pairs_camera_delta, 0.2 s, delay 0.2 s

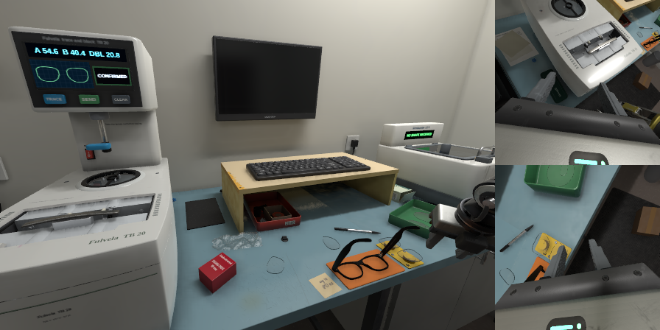R 464 194 470, 18 71 68, 85 24 -47, 43. L -428 58 192, 34 44 83, 89 13 -43, 80. Base. Head -20 17. Camera 386, 0 -96 -29

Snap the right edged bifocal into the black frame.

R: position x=-14 y=+0 z=+28 rotation rx=-14.2 ry=+22.3 rz=+19.1 | L: position x=+0 y=+1 z=+0 | base forward=+0 left=+0 turn_left=+0.0
